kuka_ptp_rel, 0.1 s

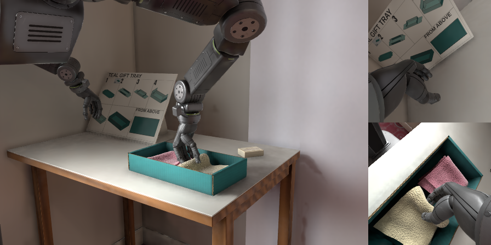R joints 80 36 -123 95 77 -50 -17, 430 -190 782, -7 -55 -83, 11 82 -56, 23, tips 10 21 105, 18 56 105, 4 56 105, -10 55 102, -23 57 92. L joints 78 62 -110 99 45 -41 65, 526 317 853, -9 0 -100, -100 -4 9, 43, tips 12 -12 105, 18 -67 105, 3 -68 105, -11 -68 102, -24 -69 92. Torso joints 768. Base. Camera -332 -656 1082, 82 53 -20, 54 -84 -1

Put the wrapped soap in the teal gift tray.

R: PTP_REL {A1 0.15, A2 0.15, A3 0.04, A4 0.17, A5 0.08, A6 -0.12, A7 -0.07}
R: GRIP(28.1)
R: SET_thumb({thumb_x 0.1, thumb_y -0.9, thumb_z 0.0})
R: SET_little({little_x 0.1, little_y 1.1, little_z 0.0})
L: GRIP(43.4)
